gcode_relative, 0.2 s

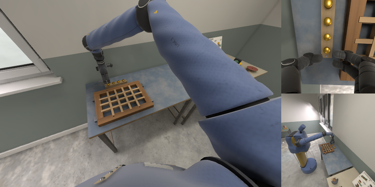R 841 249 78, 0 1 -100, -96 -30 0, 25, tips 0 -25 158, 15 23 160, -15 23 160. Base. Head -5 47. Camera 137 -7 643, 67 -6 -74, -8 -100 0

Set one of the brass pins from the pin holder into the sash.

G91 G1 X4.0 Y1.2 Z-3.1 A-0.3 B-0.4 C0.5 S24.9
M100 (thumb) 0.0 -0.1 0.7
M100 (index) 0.0 0.5 0.6
M100 (middle) 0.0 1.0 -0.4
